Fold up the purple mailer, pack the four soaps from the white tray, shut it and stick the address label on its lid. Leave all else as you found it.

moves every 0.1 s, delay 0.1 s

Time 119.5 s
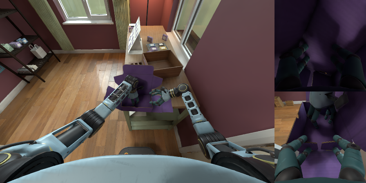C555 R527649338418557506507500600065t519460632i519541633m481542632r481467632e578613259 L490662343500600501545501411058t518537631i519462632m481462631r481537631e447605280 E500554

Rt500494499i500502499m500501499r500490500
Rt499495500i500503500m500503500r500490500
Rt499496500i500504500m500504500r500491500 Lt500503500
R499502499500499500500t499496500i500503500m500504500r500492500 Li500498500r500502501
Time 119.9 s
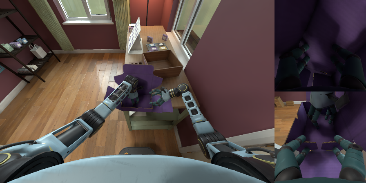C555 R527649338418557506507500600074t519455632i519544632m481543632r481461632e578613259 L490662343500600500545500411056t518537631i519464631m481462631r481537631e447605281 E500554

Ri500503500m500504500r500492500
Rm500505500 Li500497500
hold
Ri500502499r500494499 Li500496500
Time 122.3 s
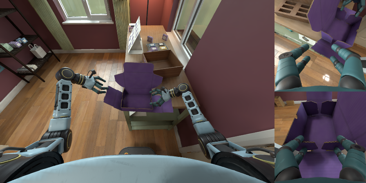C555 R528649337419558505506500600084t519451631i519550631m481546631r481454632e579613258 L440625349564572528544496410055t519536631i519464630m481464631r481536631e415611262 E500554

L465527506505494476500
L469536507505495478500
L476545508505496480500
L489545507505497485500
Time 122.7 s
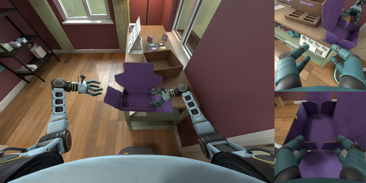C555 R528649337419558505506500600084t519451631i519550631m481546631r481454632e579613258 L429634351579551535547488413055t519536631i519464630m481464631r481536631e414611261 E500554

L503539505503498490500
L515526502502499495500
L521515500
L518507499
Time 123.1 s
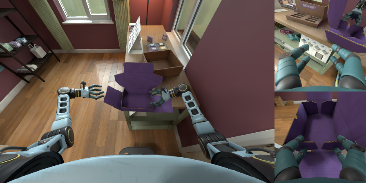C555 R528649337419558505506500600084t519451631i519550631m481546631r481454632e579613258 L429645353583540538547485413055t519536631i519464630m481464631r481536631e416610264 E500554

hold
L505500499
L502500499
hold
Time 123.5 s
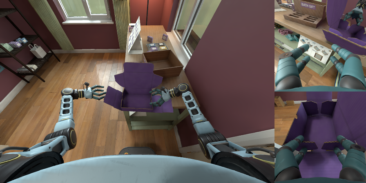C555 R527649337419558505506500600084t519451631i519550631m481546631r481454632e579613258 L433647353583540539547486413055t519536631i519464630m481464631r481536631e418612263 E500554

hold
hold
hold
L500499499
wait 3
L504496498496498500500
L509492496492496500500
L515486494487494499500
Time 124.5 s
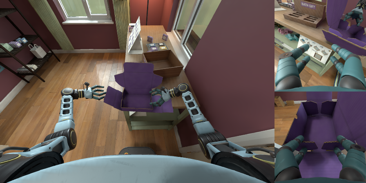C555 R528649337419558505506500600084t519451631i519550631m481546631r481454632e579613258 L434647353583540539548484414055t519536631i519464630m481464631r481536631e419612263 E500554

L519483492482492499500
L521483491479491498500
L522486490477490498500
L521488490477490498500
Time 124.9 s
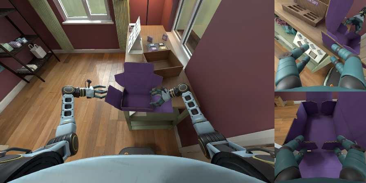C555 R528649337419558505506500600084t519451631i519550631m481546631r481454632e579613258 L439642350580547537555467423055t519536631i519464630m481464631r481536631e421614258 E500554

L520490491477490498500
L521490491477490498500
L522491491476490498500e513503500
L523492491476489498500
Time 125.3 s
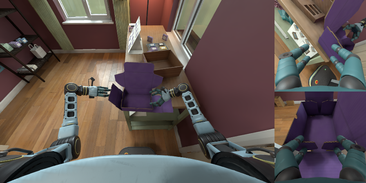C555 R527649337419558505506500600084t519451631i519550631m481546631r481454632e579613258 L446639347577555533562448441055t519536631i519464630m481464631r481536631e424616256 E500554

L524492491477490498500
R499504499 L524493491477490499500
R499505499t499505500i500493501m500497501r500502500 L522494491479491499500
R498506499t499509500i500487501m500492501r500508500 L518495493483493499500
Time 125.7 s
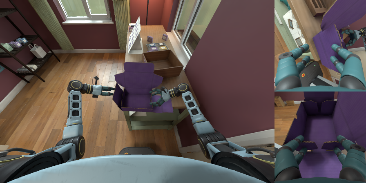C555 R527649338418558505506500600084t519451631i519550631m481546631r481454632e579613258 L453636344574562526567435464055t519536631i519464630m481464631r481536631e428617256 E500554

R498507499t499517499i500477499m500482499r500519498 L514496494487495499500
R498507500t499515499i500478498m500480498r500520498 L508498497492497499500
Rt500508499i500487498m500486498r500514498 L504499498
Rt500501500i500497500m500497500r500502500
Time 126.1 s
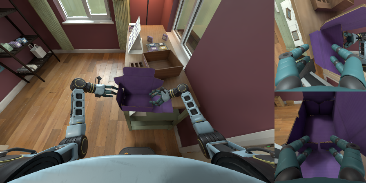C555 R527650338418558505506500600052t519465631i519533631m481533631r481468631e578613258 L457636342573564522568430478055t519536631i519464630m481464631r481536631e430617257 E500554

R499503498t500497500i500503500m500506501r500494501
Rt500495500i500505500m500508501r500491501
Ri500504500m500508501
Ri500504501m500508501r500493501
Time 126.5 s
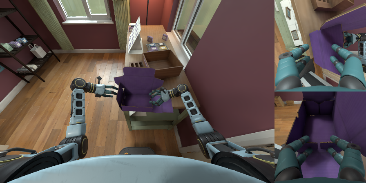C555 R527650338418557505506500600053t519464630i519533631m481530630r481469630e578613259 L458635342573564521568430479055t519536631i519464630m481464631r481536631e431617257 E500554

Rt499498501i500504501m500508501r500493501 Lr500502500
hold
Ri500504500m500508501r500493501
Rt499498500m500509500r500492500
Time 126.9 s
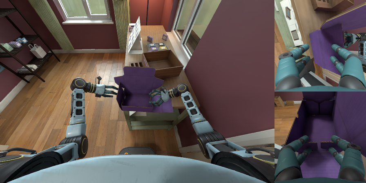C555 R527650338418557505506500600057t519463631i519536631m481532631r481467631e578613259 L458635342573564521568430479055t519536631i519464630m481464631r481536631e431617257 E500554

Ri500504499m500510500r500492500 Li500499501r500502501
Ri500504500m500510500r500491500 Lr500501501
Ri500504500m500510500r500491500
Rm500510500
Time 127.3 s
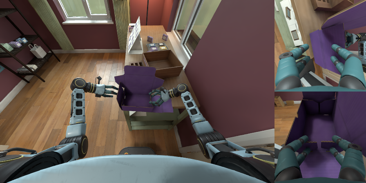C555 R527650338418558505506500600060t519462631i519538631m481535631r481464631e578613259 L458635343573564521568430479056t519536631i519463631m481464631r481538631e431617257 E500554

Rm500510500r500492500
Rm500510501
Rm500510501r500492501
hold
